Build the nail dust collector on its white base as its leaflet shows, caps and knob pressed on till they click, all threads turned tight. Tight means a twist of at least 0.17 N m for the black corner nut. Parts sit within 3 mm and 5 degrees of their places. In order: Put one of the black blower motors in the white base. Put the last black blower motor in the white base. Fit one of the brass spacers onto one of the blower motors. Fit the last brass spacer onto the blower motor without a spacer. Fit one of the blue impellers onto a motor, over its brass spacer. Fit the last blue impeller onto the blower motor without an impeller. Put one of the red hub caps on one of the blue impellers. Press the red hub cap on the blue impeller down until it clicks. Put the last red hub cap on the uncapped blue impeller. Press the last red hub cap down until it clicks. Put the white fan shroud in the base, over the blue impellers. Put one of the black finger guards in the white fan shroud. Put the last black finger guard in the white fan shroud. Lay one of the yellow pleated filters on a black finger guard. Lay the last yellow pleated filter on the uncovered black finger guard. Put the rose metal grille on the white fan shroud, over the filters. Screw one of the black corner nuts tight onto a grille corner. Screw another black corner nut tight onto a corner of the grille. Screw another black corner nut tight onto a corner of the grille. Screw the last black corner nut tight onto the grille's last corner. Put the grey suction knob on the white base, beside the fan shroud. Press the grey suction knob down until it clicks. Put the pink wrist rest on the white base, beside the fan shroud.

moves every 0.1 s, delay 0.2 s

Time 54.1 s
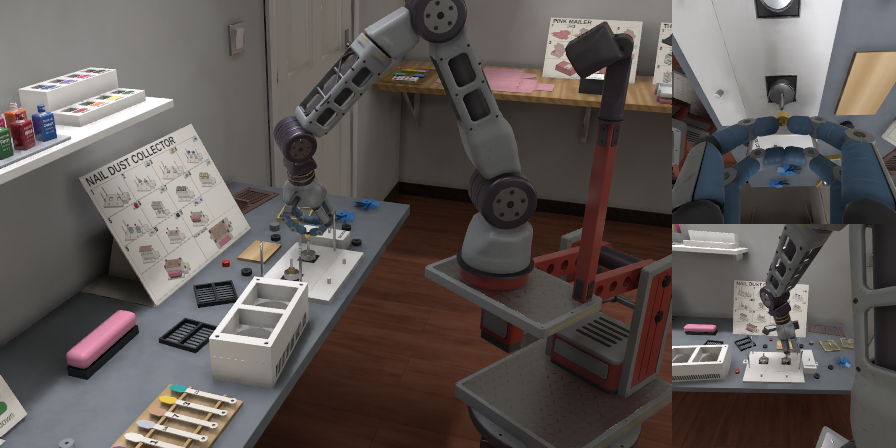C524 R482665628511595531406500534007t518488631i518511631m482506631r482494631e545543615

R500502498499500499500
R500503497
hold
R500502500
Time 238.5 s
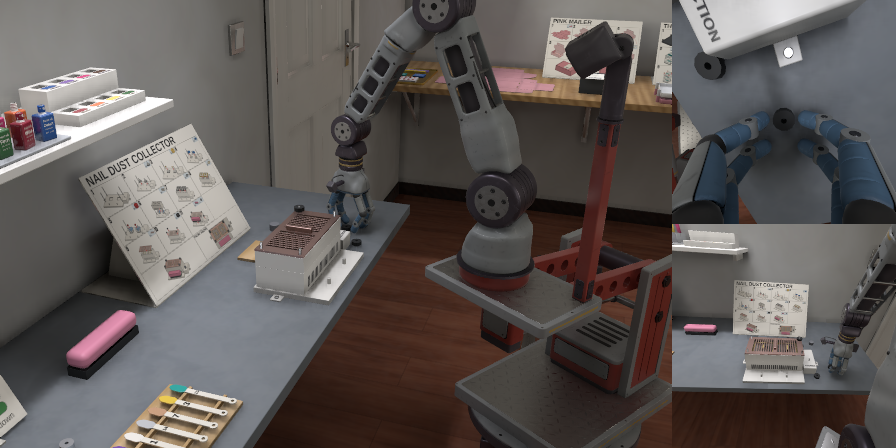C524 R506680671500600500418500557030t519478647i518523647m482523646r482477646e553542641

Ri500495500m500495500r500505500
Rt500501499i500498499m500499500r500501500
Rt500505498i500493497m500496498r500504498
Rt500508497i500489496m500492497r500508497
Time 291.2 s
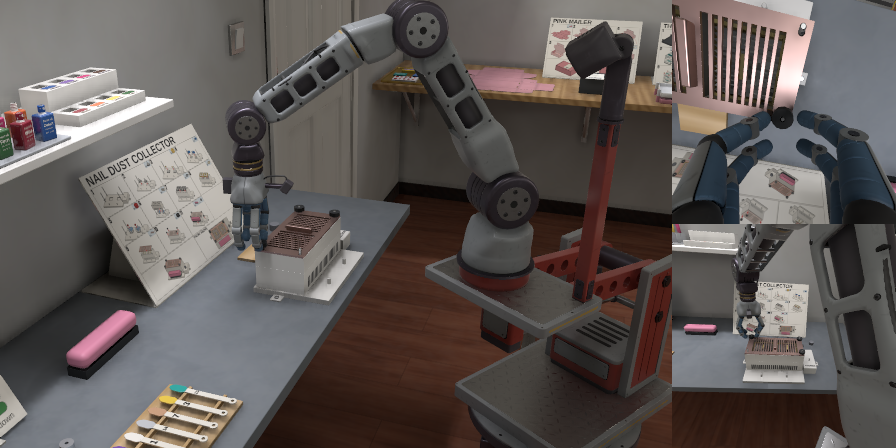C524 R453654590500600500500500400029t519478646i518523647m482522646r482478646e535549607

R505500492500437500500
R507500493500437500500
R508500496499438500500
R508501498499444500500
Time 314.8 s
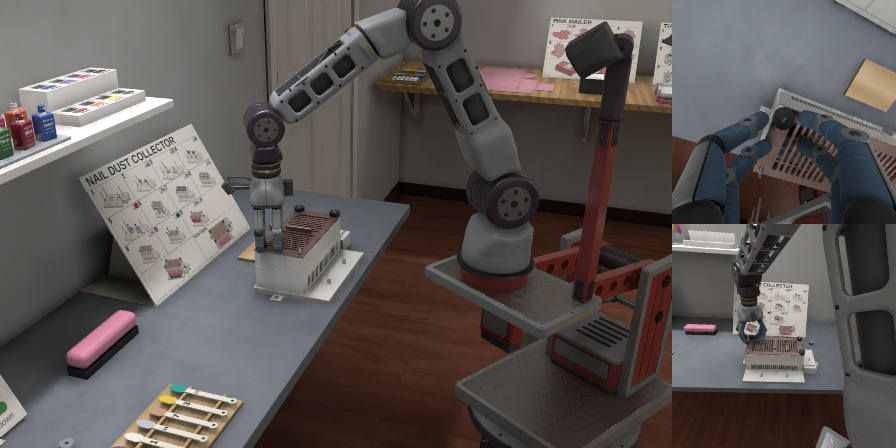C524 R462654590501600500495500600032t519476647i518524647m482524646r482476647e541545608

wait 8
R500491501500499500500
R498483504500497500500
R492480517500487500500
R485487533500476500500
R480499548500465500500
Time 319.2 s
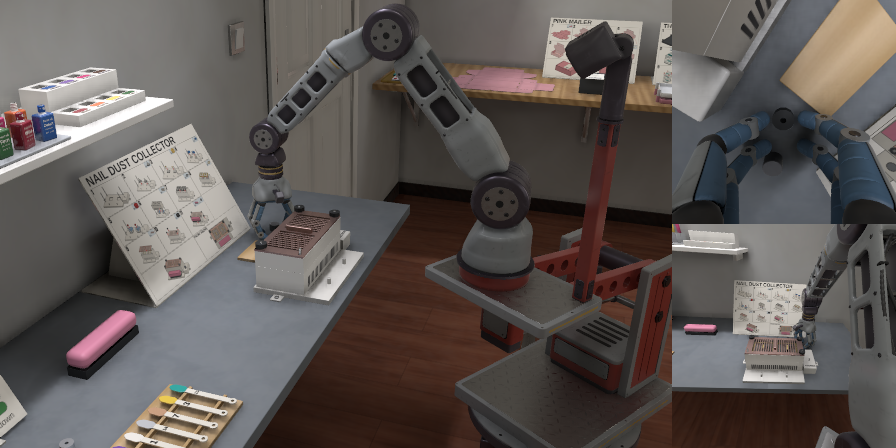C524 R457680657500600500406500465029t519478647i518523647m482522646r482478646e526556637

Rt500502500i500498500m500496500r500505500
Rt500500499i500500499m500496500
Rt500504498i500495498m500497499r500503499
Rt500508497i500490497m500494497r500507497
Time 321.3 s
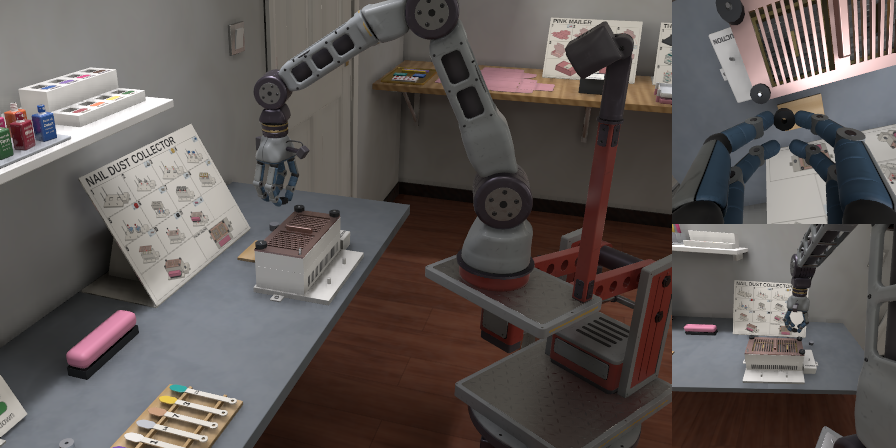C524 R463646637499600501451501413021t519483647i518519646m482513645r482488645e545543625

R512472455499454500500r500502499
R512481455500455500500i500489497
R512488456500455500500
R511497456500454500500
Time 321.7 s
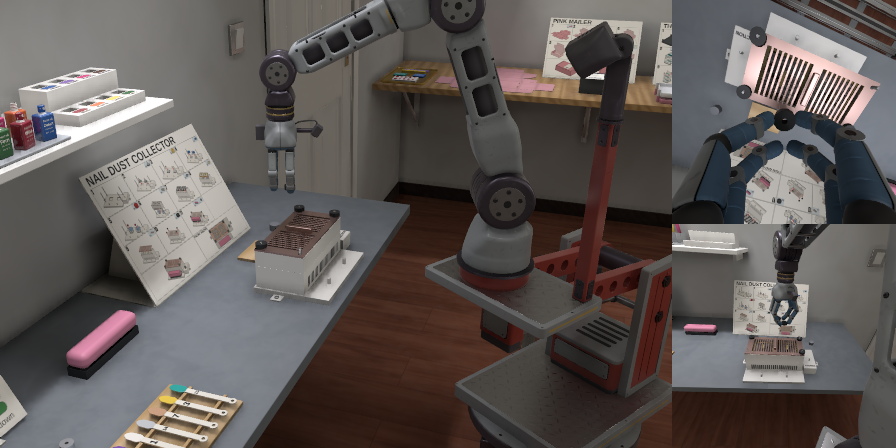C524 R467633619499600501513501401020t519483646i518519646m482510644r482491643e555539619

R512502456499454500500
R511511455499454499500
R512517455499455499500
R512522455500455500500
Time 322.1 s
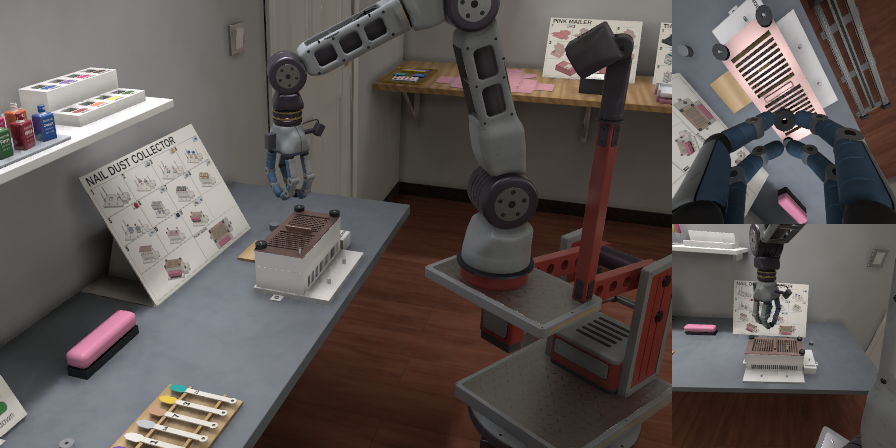C524 R472632602499600500569501428020t519483646i518519647m482510644r482492643e560537615

R512522457500455500500
R511523460500458500500
R509522465499464500500
R507521475499475500500
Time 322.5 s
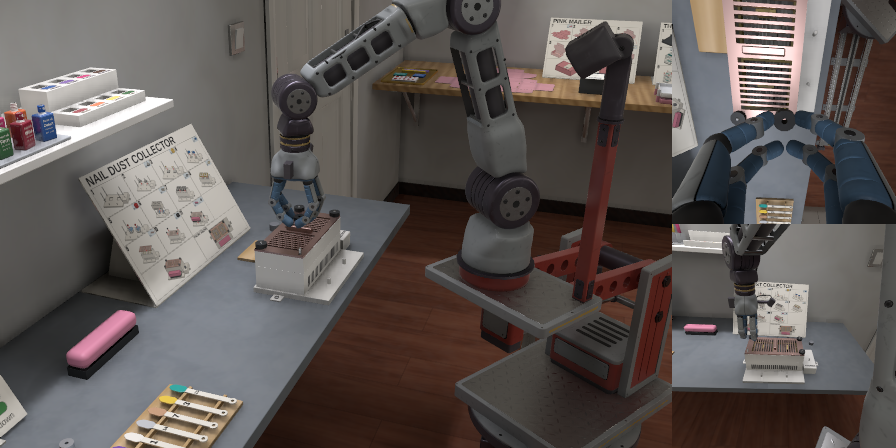C524 R477641584500600501598501482020t519483646i518519647m482510644r482492643e559538610

R504518485499485500500
R502511494499493500500t500506498i500491497m500501500r500499501
Rt500504499i500494498m500504501r500496502
Rt500503499r500495502
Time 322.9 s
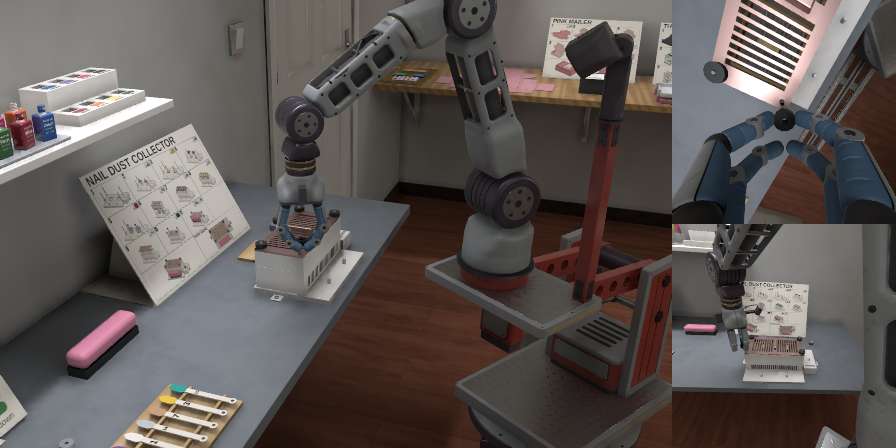C524 R479649575499600500599501514020t519483646i518519647m482510644r482492643e556539606

hold
Rm500502501
R499500501
R499501503
R498501505
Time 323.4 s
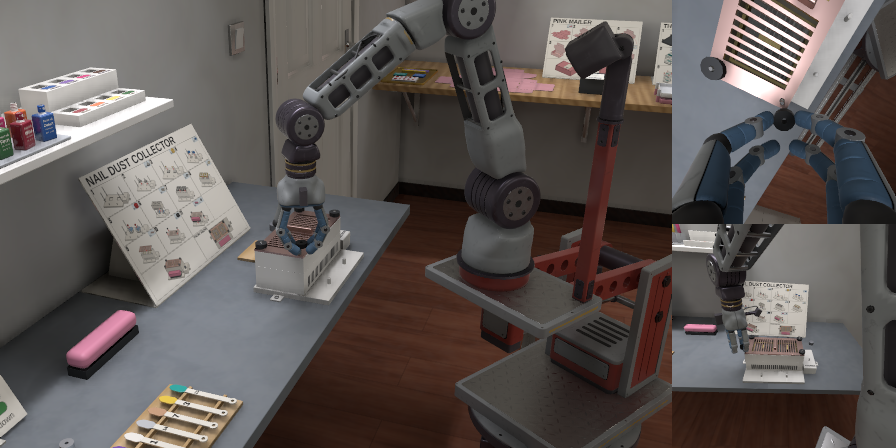C524 R479649575499600499599501515021t519482647i518519647m482513645r482487645e556540605

R498501506
R498501506501500500500
R498501506
R499501505
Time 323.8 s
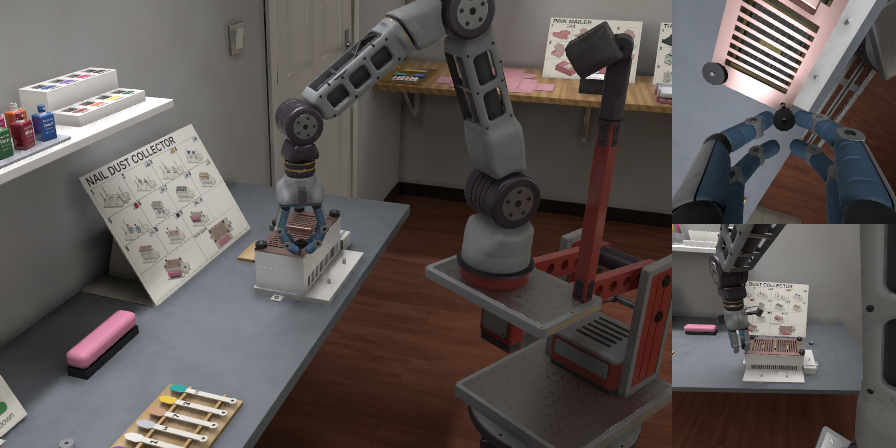C524 R479649576499600499599501515021t519482647i518519647m482514645r482487645e555540606

R499501503
R500502501
R500503500
R500503500
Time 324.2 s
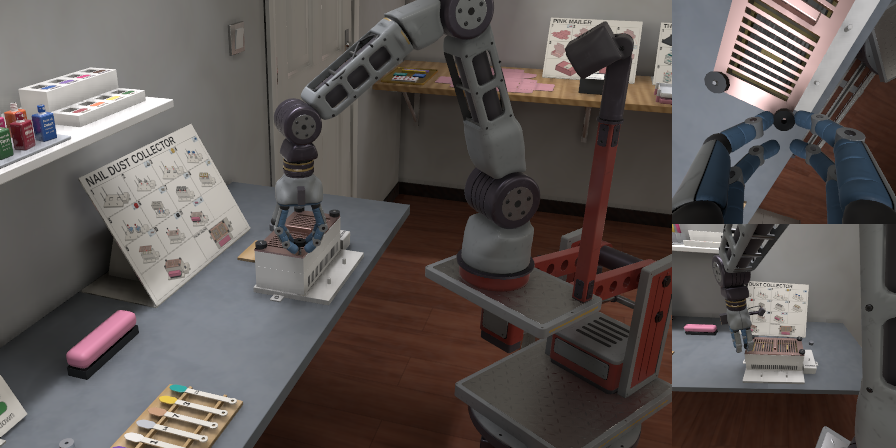C524 R478650578500600500599500515021t519482647i518519647m482514645r482487645e555540606

R500504500
R500504500
R500504500
R500504500
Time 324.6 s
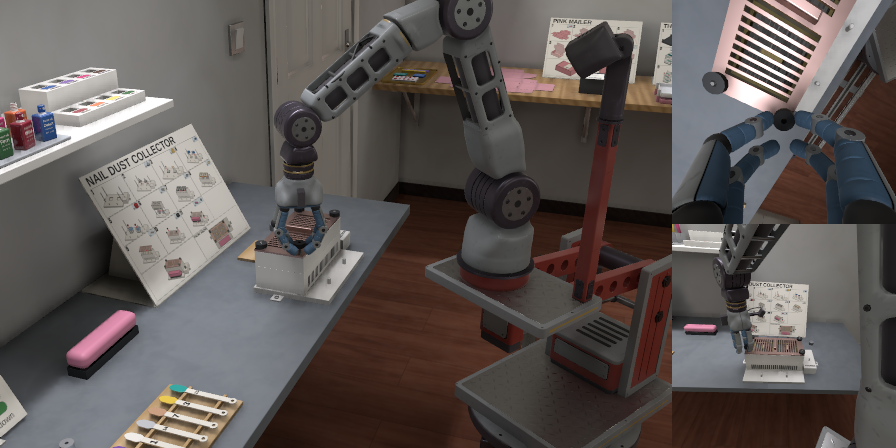C524 R478651578500600500599500515021t519482647i518519647m482514645r482487645e554540606

R500505500
R500505500
R500505500
R500504500
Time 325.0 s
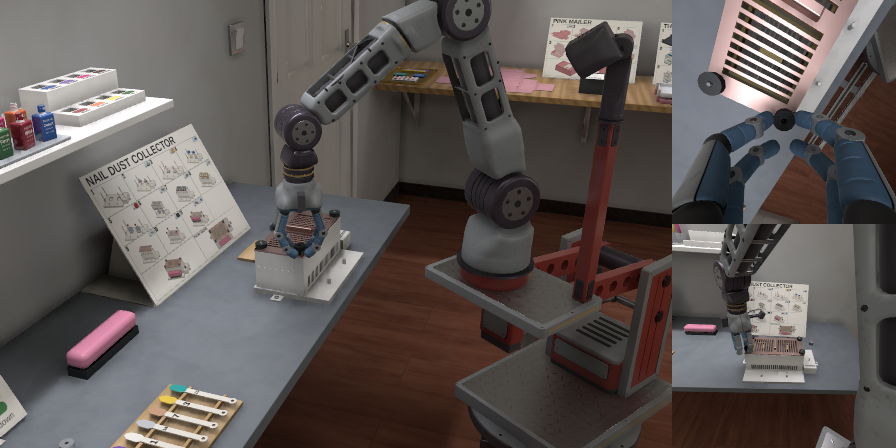C524 R478653578499600500599501515021t519482647i518519647m482514645r482487645e553540606

R500503500
hold
R500500500t500504498m500499499r500501499
Rt500505498i500493498r500502499
Rt500505499
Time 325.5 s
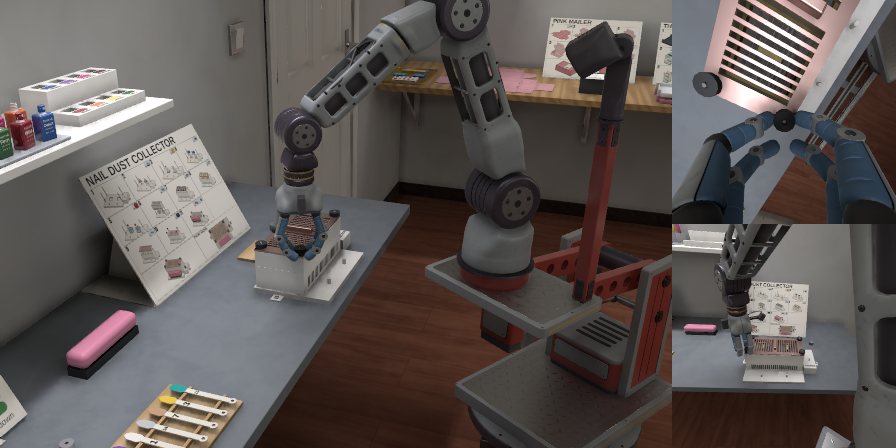C524 R478654578499600500599500515021t519483646i518519646m482514645r482487645e553541605

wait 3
R498500499500513499500t500503499i500494499m500501501r500498501
R495500500500529500500
R493501501500545500500
R492500502500554500500i500494498
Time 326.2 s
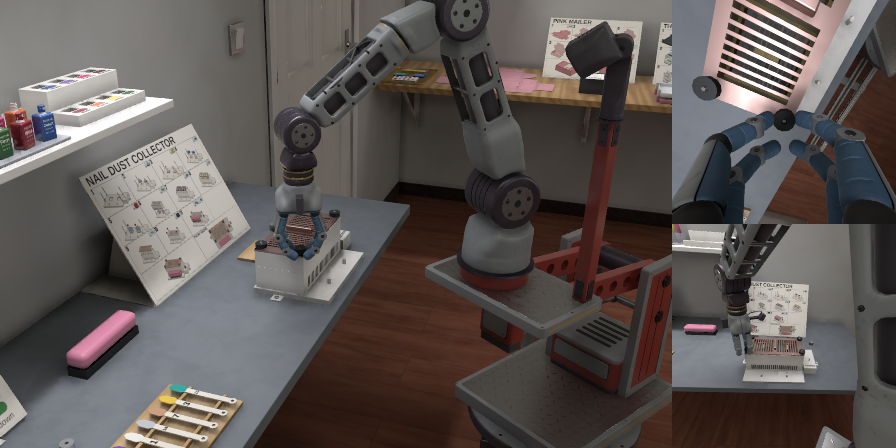C524 R478654578500600500600500504021t519483647i518519647m482514645r482488645e553541605

R492501503500559500500t500504499i500493498m500499500r500501500
R493500505500560500500t500505498i500492497m500498499r500502499
R494500507500560500500i500491497m500497499r500503499
R496500508500560500500t500506498i500491497m500497499r500504499
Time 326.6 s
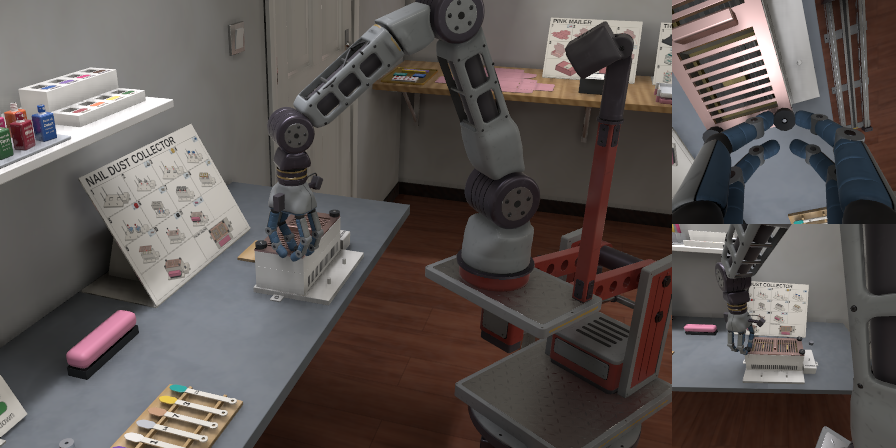C524 R475654579500600500576500435020t519483647i518519647m482514645r482487645e550541605

R497500508500560500500t500507498i500490497m500497499r500504499
R499500509501560500500
R501500509501561500500r500501499
R503500508500561500500
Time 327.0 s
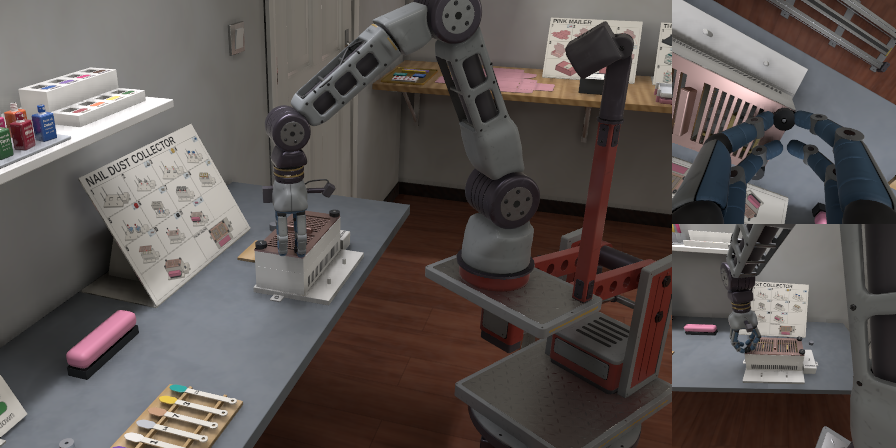C524 R473654582500600500504500400019t519483647i518518646m482510644r482491644e549542606

R504500507500561501500
R506500506500560500500
R507500505500560500500
R508500504500560500500
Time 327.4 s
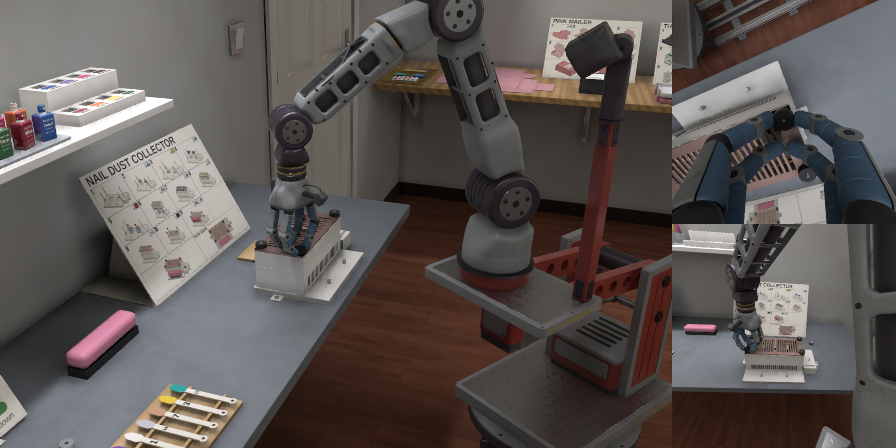C524 R475654585500600500429500430019t519483647i518518646m482510644r482492643e551541608

R508500502501561500500
R508500499501561500500
R508500498500561500500
R508500496500560501500
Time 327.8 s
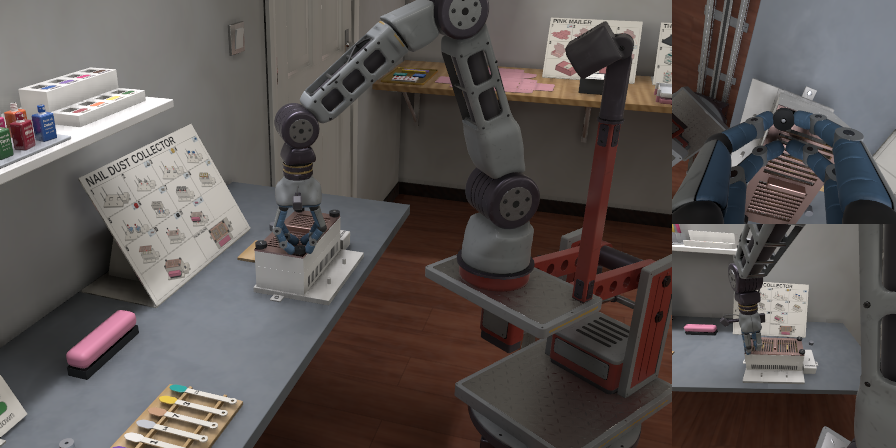C524 R478654587500600500400500505019t518483647i518517646m482510644r482492643e553540608

R507500495500560500500
R505500493500560500500
R504500492500561500500t500507497i500493497m500501500r500499500
R502500491501561500500t500508497i500492497m500499500
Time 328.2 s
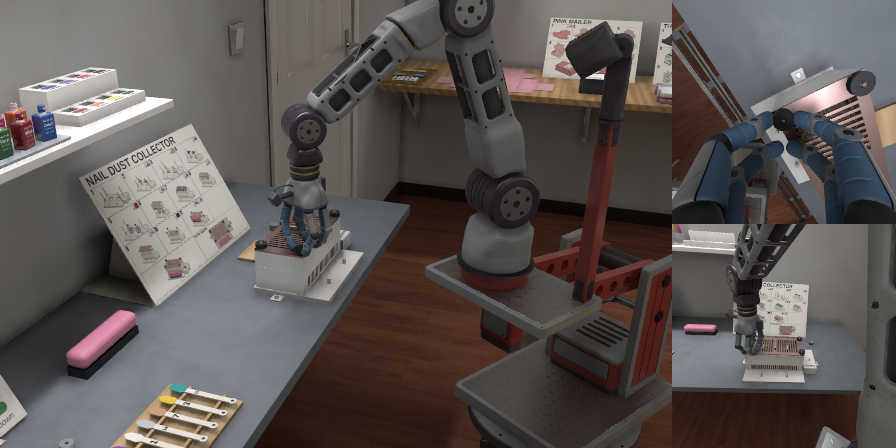C524 R481654585500600500436500577019t518483647i518517646m482510644r482492643e556539608

R500500491501561500500
R498500492500560500500
R497500492500560501500r500501500
R495500493500559500500
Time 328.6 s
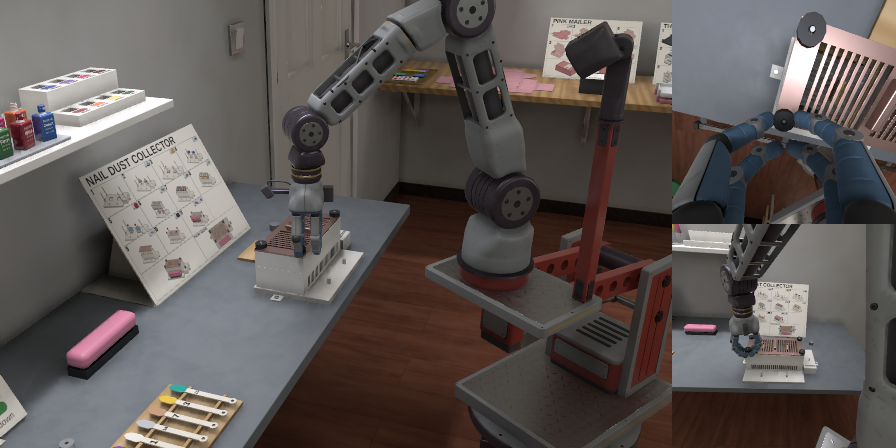C524 R482654582500600500515500599019t518483647i518518646m482509644r482491643e556539607

R495500494500551500500
R495500496500540500500
R497500498500523500500
R498500500500510500500t501505498i499494498m500503501r500497501
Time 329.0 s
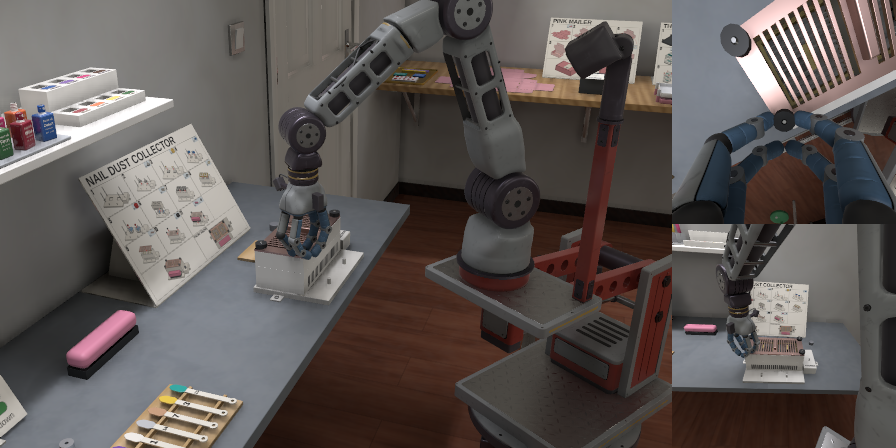C524 R480654579500600500578500563019t518483647i518518646m482509644r482492643e554540606

Rt501503499i499495499m500506502r500495502
Ri499495499
R500500500i499494498m500502500r500498501
R500500500500498500500t500502499i499497499m500499499r500501500
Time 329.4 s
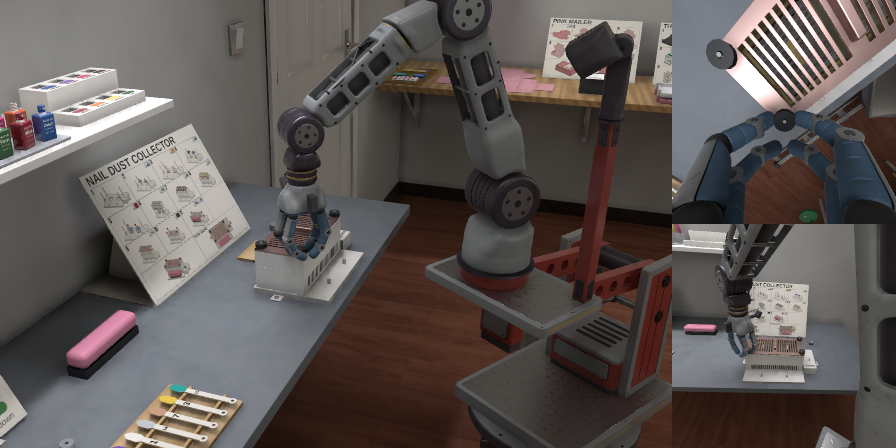C524 R480654579500600500586500551020t519483647i518519647m482513645r482489644e554540606

R501500500500497500500t499500500i500499500m500498499r500502499
R501499501500494500500t500499500i500501500m500499500r500501499
R501498501500491500500r500499500
R502498502500482500500t500499500i500501500m500501500r500498500
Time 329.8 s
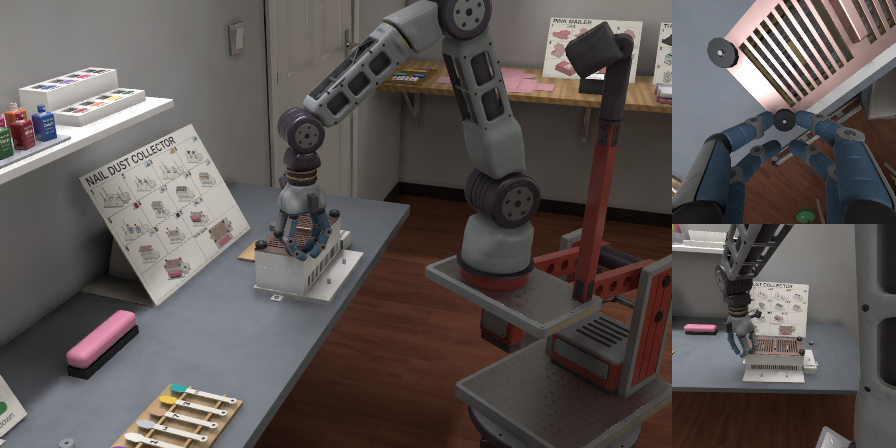C524 R480654579500600500585500553021t518482647i518519647m482513644r482489644e554540606

R503499503500471500500t500499500i500501500m500502500r500498500
R504500505500458500500t500496500i500504500m500505500r500496500
R504500507500447500500m500504500
R504500509500440500500i500502500m500505501r500495501
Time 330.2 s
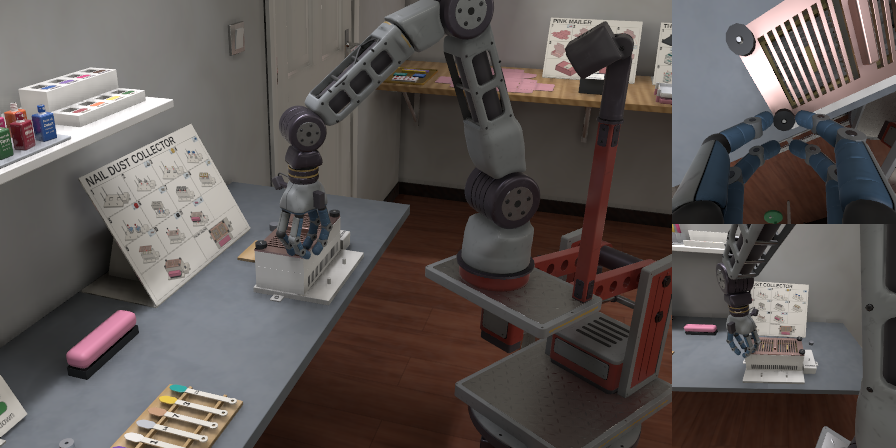C524 R481654580500600500565500576024t518481647i518521647m482514645r482487644e555540606

R502500509500438500500i500499500m500505502r500494502
R500500510500437500500
R497500509500437500500m500503501r500496501
R496500509500437500500
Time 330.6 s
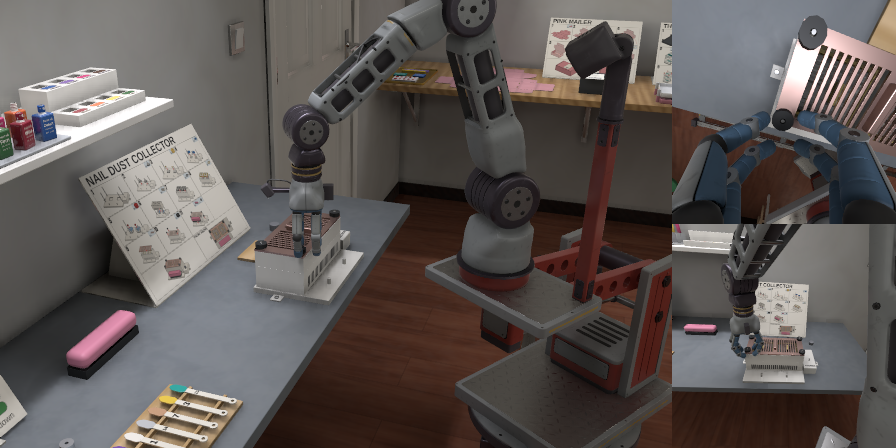C524 R482654583500600500490500599030t518478647i518523647m482520646r482481646e556539608

R494500507500437500500
R492499506500437500500
R491500504500437500500
R491500502500437500500
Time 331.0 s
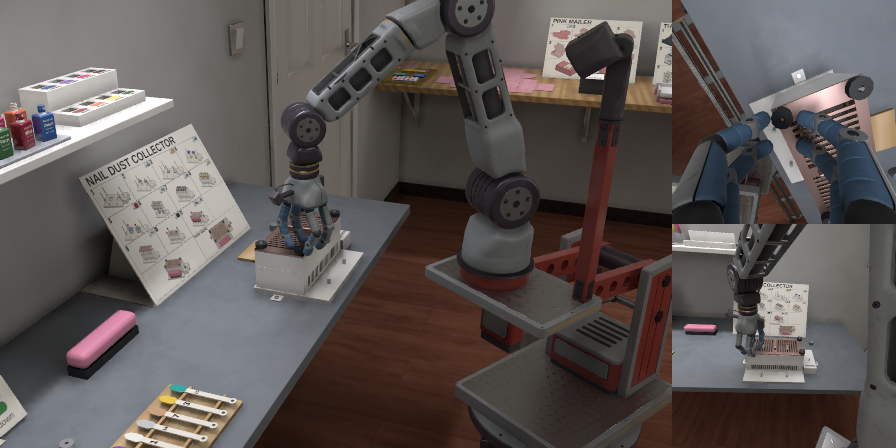C524 R480654586500600500417500556029t518478647i518522647m482522646r482479646e556539609

R491500500500437499500
R490500497500437500500
R491500495500437500500
R493500494500437500500
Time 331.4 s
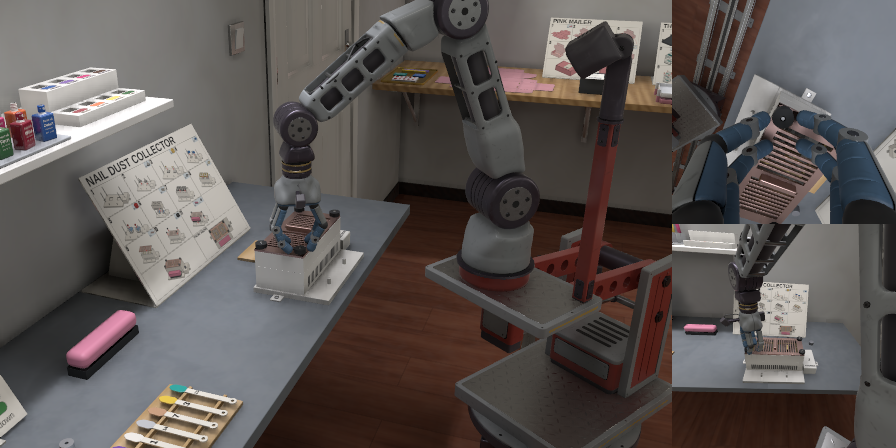C524 R476653587500600500404500473029t518478647i518522647m482522646r482478646e553540609

R494500493500437500500
R495500492500437500500
R498500490500436500500
R500500490500436500500
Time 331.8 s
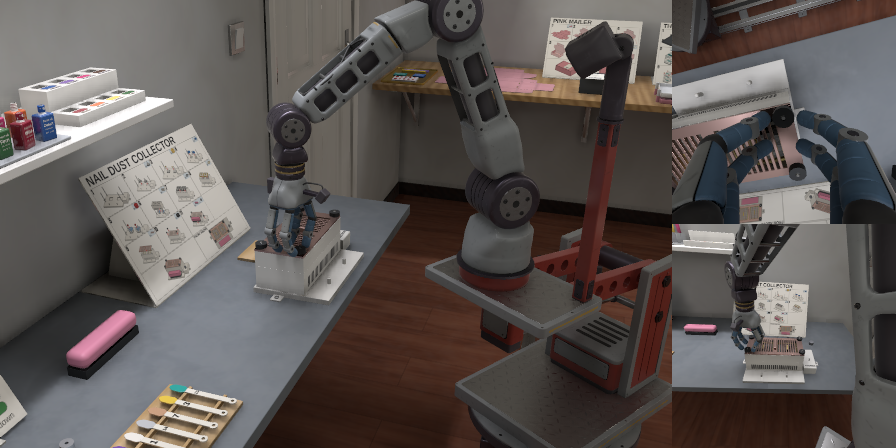C524 R473653584500600500458500409029t518478647i518522647m482522646r482478646e551541607

R502500490500437500500
R503500491500437500500
R505500492500437499500
R507500494500437499500
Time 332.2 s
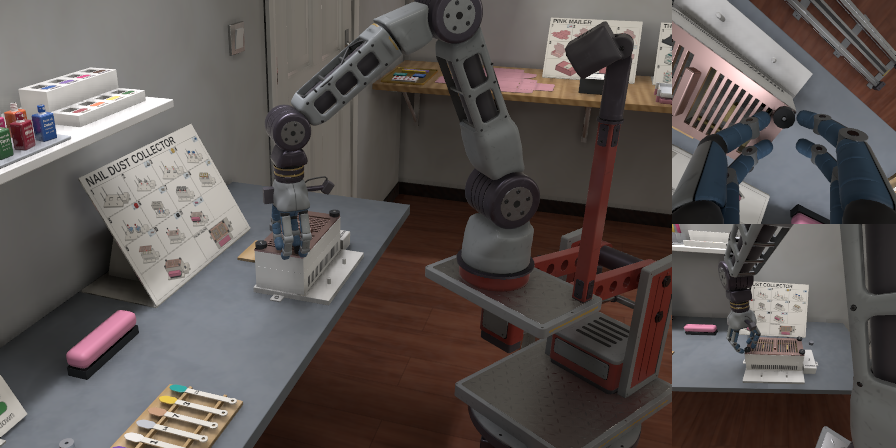C524 R473653580500600500543501410029t518478647i518522647m482522646r482478646e550542606

R509500495500437500500
R509500497499441500500
R508502499499447500500
R506502500500462500500
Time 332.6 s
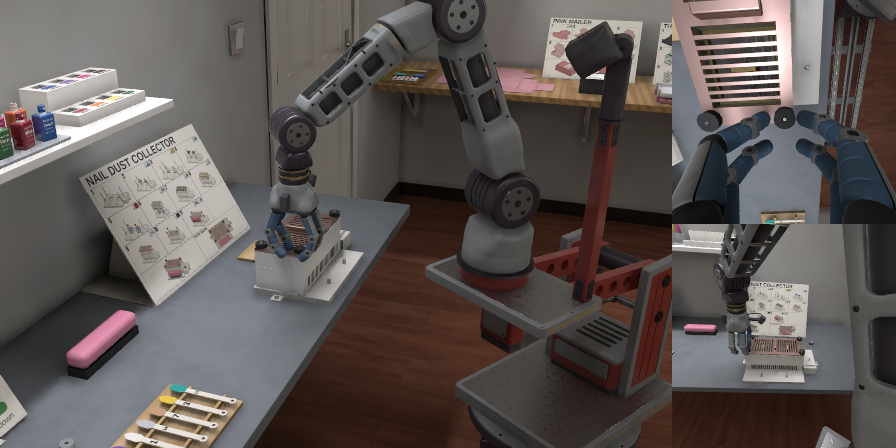C524 R476653578500600501597500474029t518478647i518522647m482522646r482478646e551541605

R503501500500480500500
hold
hold
hold
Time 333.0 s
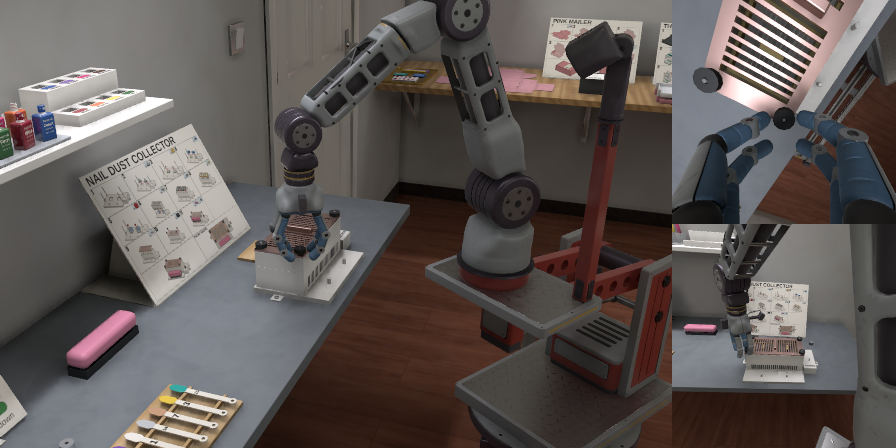C524 R478654578500600500598500518029t518478647i518522647m482522646r482478646e553541605

R500500500500501500500t500502500i500498500m500499501r500501501
R500500500500503500500t500506500i500495500m500495501r500504501
R499500500500509500500t500505500i500495500m500495500
R498500500500516500500t500504499i500493498m500493498r500506498
R495500500500529500500t500509496i500484494m500486494r500514494
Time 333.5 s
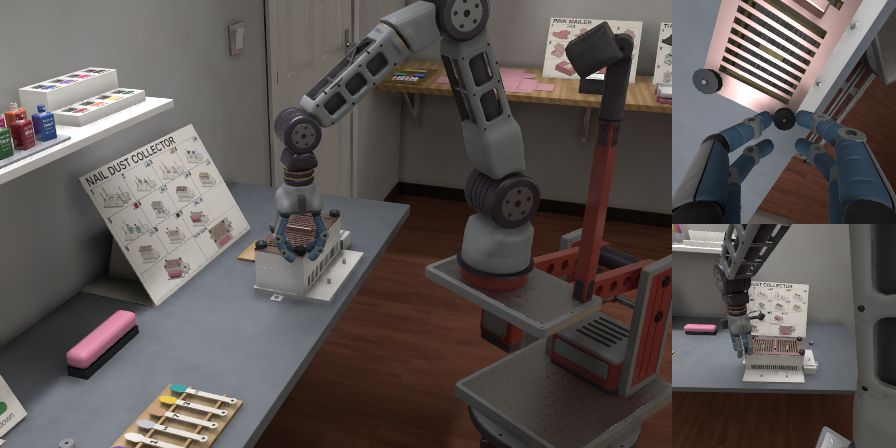C524 R478654578500600500599500516023t518481647i518520647m482519647r482480647e553541605

R493500501500542500500t500513494i500480491m500483492r500517492
R491500502500554500500t500510496i500484494m500491496r500509496
R491500504500559500500t500510497r500504500
R492500506501562500500t500509497i500486495m500498500r500502500
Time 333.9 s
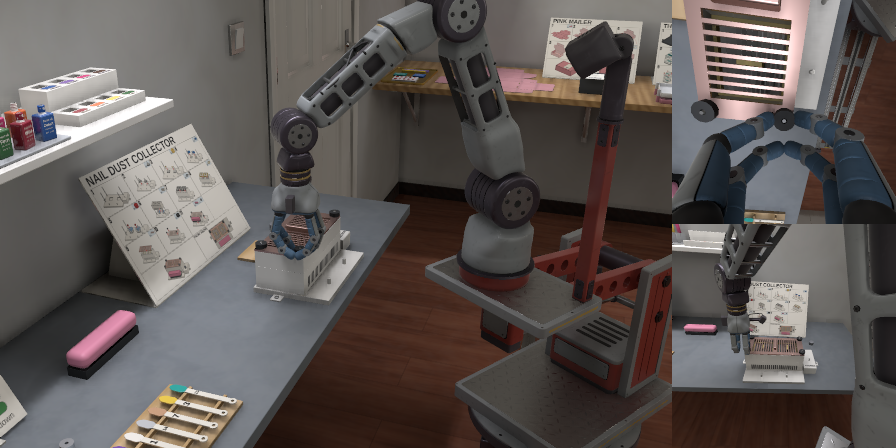C524 R476654578500600500596500471019t518484646i518518646m482506642r482493642e551541605

R494499507501562500500t500508498i500487496m500499501r500501501
R495500508501562500500t500506498i500489497m500502501r500498501
R497500509500562501500t500504499i500492498m500504502r500496502
R499500509500562501500t500503499i500494499m500505502r500495502
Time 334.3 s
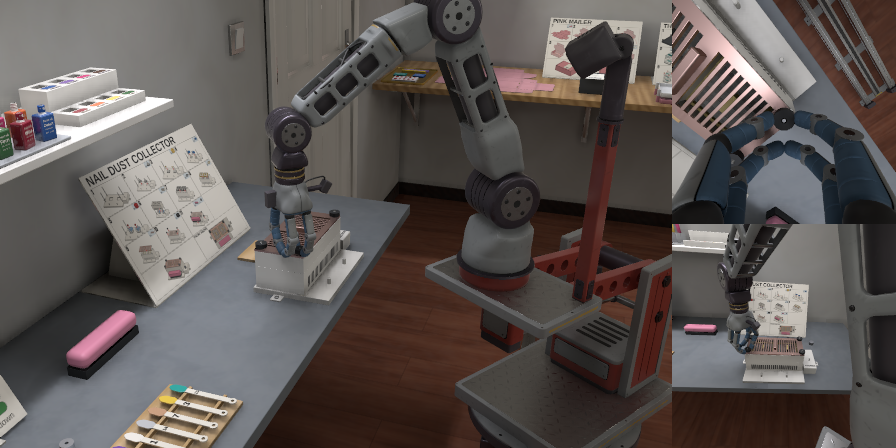C524 R474654581500600500542500409019t518483647i518518646m482507643r482493643e550542605

R501499509500562500500i500495499m500505502r500495502
R503500509500562500500t500503499i500497499m500504501r500495501
R505500508500562500500t500503499m500503501
R507500507500562500500t500502499i500498499m500503500
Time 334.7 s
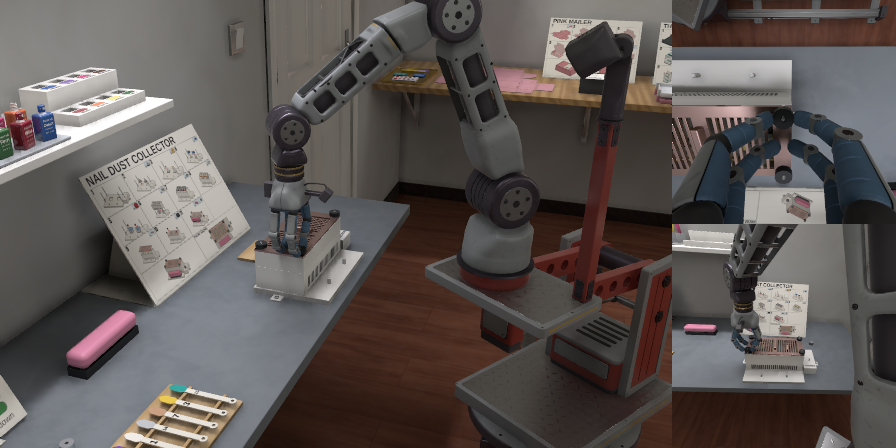C524 R473654584500600500459500409020t518482647i518518647m482512645r482488645e550541607

R508500505500563500500r500498500
R509500503500563500500m500501500r500499500
R510500501500562500500t500507498i500494498m500496499r500504499
R509500499500562500500t501510496i500489496m500491497r500509497
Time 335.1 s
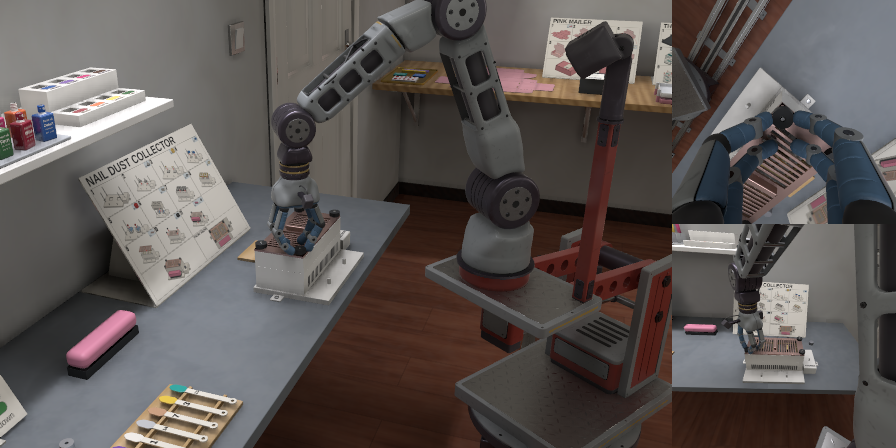C524 R476654587500600500404500472021t518481647i518518647m482515646r482484646e552540608

R509500497501562500500t501512496i500487495m500489496r500511496
R508500495501562500500t500509497i500489496m500494498r500506498
R506499493500562500500t500508497i500492497m500500501r500499500
R505500492500563500500t500506498i500494498m500504501r500496501
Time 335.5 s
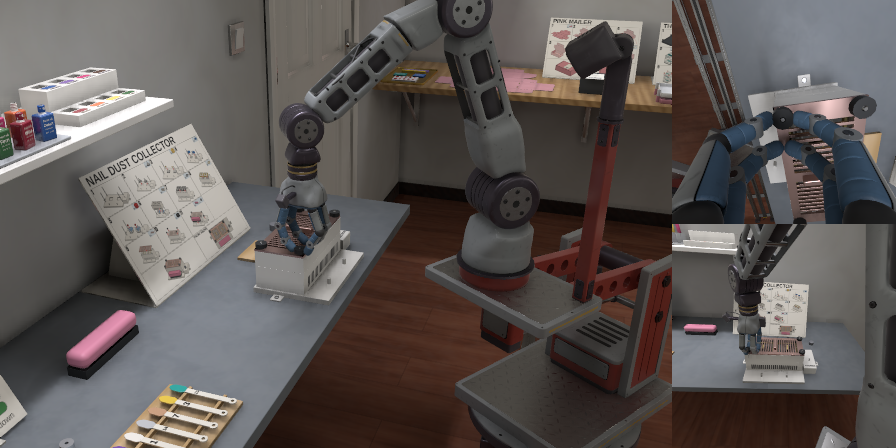C524 R480654586500600501415500553019t518482647i518517646m482507643r482493643e555539609

R503500491500563500500t501505499i499496499m500505502r500495502
R501500490500562500500t501504499i499497500m500505502r500495502
R499500490500562501500i499498500m500504502r500496502
R497500491501562500500t500503499i499498499m500503501r500497501
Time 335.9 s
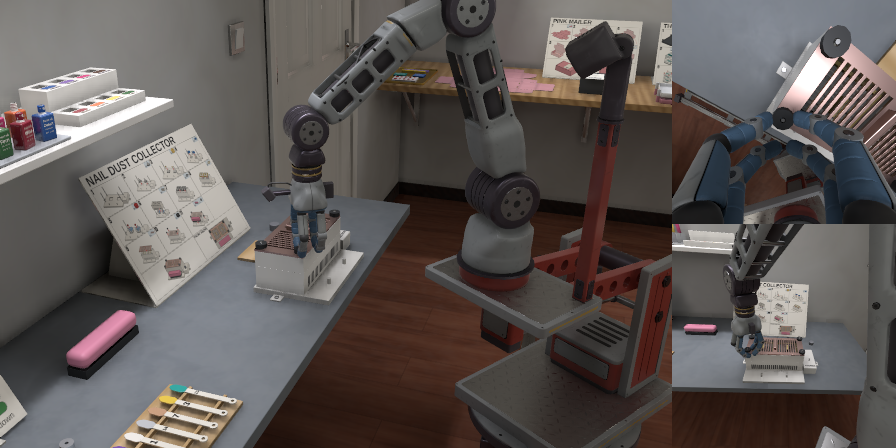C524 R482654583500600500485500599020t518482647i518517646m482511645r482489644e556539608

R495500492500561500500m500503500r500497501
R494500493500556500500t500502499m500502500
R494500495500548500500m500502500
R496500497500529500500t500504499i499495499m500498500r500502500
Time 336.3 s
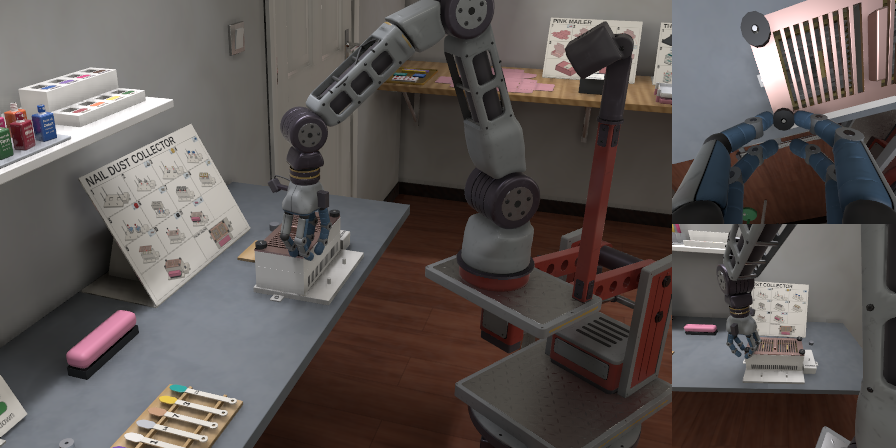C524 R481654579500600500564500577021t518482647i518519647m482514646r482485646e555540607

R499500499500512500500t500507498i499490497m500494498r500506498
Rt500509497i499488496m500492497r500508497
R500500500t500507497i499490497m500496498r500504498
Rt500504499i499495499m500502501r500498501
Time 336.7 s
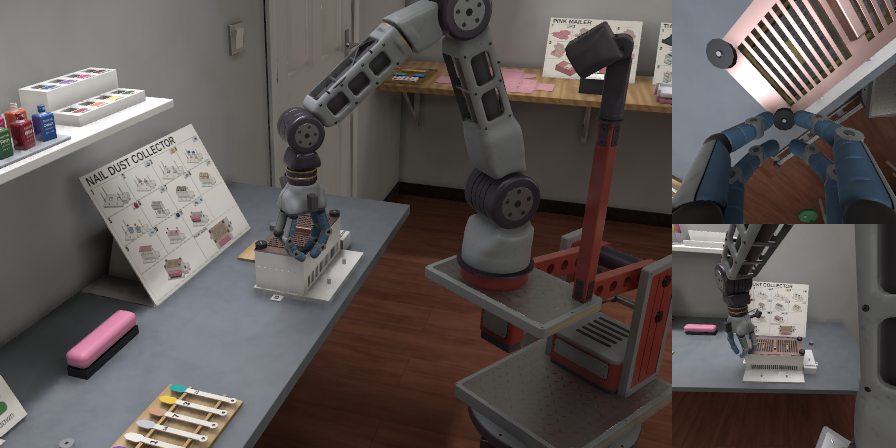C524 R480654578500600500586500550020t518482647i518518647m482511645r482488645e554540606

R500500500500497500500t500502499i500497499m500502501r500498501
R501500501500491500500t500500501i500499500m500501500r500499500
R503499502500479500500t500499500i500500499
R504498504500465500500m500501500r500499500
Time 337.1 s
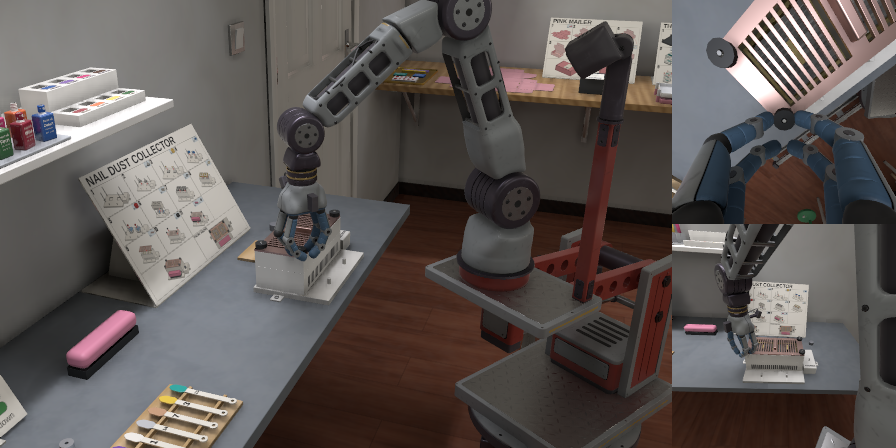C524 R480654578500600500585500553021t518482647i518519647m482511644r482489645e554540606

R505498506500452500500t500499499i500501499m500502500r500498500
R504499508500443500500t500499500i500501500r500498500
R503500509500439500500t500496500i500504500m500504500r500496500
R501500509500438500500t500496500
